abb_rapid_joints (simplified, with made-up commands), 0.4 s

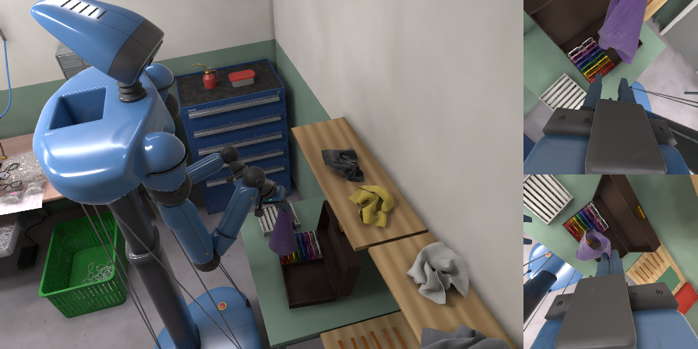R joints -26 0 138 -7 -111 -37, 431 -74 407, 46 9 -88, 77 -54 34, 5. L joints -6 -23 135 29 -86 -44, 360 78 322, 35 -52 -77, -82 -57 1, 32. Torso joints 841. Base. Camera 201 -1064 1463, 12 75 -66, 97 -24 -9
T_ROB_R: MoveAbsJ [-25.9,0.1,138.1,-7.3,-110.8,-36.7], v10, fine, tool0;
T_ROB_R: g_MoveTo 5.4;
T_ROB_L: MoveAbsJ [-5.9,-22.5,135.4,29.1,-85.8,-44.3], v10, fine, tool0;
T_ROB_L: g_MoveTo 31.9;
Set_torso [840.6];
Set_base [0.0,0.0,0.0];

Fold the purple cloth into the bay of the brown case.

T_ROB_R: g_MoveTo 0.3;
T_ROB_L: MoveAbsJ [-4.6,-27.6,131.3,35.9,-73.9,-51.4], v80, fine, tool0;
Set_base [0.0,0.2,0.0];
